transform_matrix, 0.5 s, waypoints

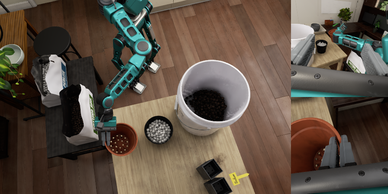R 392 -778 255, 34 -68 -65, -80 -57 18, 9. L 260 98 618, 19 -98 -7, -98 -19 -3, 94. Camera 691 -786 1257, -24 27 -93, 84 54 -6
right matrix: 0.490 -0.803 0.339 0.392 -0.463 -0.570 -0.679 -0.778 0.738 0.176 -0.651 0.255; gripper: 0.009
left matrix: -0.014 -0.982 0.190 0.260 -0.074 -0.189 -0.979 0.098 0.997 -0.028 -0.070 0.618; gripper: 0.094

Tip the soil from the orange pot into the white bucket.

right matrix: 0.341 -0.815 0.469 0.379 -0.561 -0.576 -0.594 -0.786 0.754 -0.061 -0.654 0.150; gripper: 0.000
